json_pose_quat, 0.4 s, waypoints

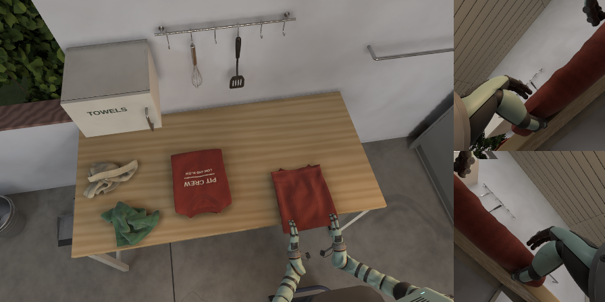R 488 -90 809, 97 0 -23, 23 0 97, 56, tips 13 5 104, 17 73 105, 3 73 105. L 487 109 808, 97 1 -23, -23 0 -97, 54, tips 13 -6 105, 18 -73 106, 3 -72 105. Base. Camera 150 478 2335, 46 -7 -89, -15 -99 0
{"right": {"position": [0.488, -0.090, 0.809], "rotation": [0.439, 0.554, 0.556, 0.438], "gripper": 0.056, "thumb": [0.013, 0.005, 0.104], "index": [0.017, 0.073, 0.105], "middle": [0.003, 0.073, 0.105]}, "left": {"position": [0.487, 0.109, 0.808], "rotation": [0.439, -0.557, 0.554, -0.436], "gripper": 0.054, "thumb": [0.013, -0.006, 0.105], "index": [0.018, -0.073, 0.106], "middle": [0.003, -0.072, 0.105]}, "base": [0.000, 0.000, 0.000]}

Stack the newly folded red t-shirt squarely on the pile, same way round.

{"right": {"position": [0.483, -0.091, 0.811], "rotation": [0.429, 0.561, 0.562, 0.430], "gripper": 0.040, "thumb": [0.013, 0.013, 0.104], "index": [0.018, 0.065, 0.105], "middle": [0.003, 0.065, 0.105]}, "left": {"position": [0.483, 0.110, 0.810], "rotation": [0.431, -0.563, 0.560, -0.428], "gripper": 0.039, "thumb": [0.013, -0.014, 0.105], "index": [0.018, -0.065, 0.106], "middle": [0.003, -0.064, 0.105]}, "base": [-0.001, 0.000, 0.000]}
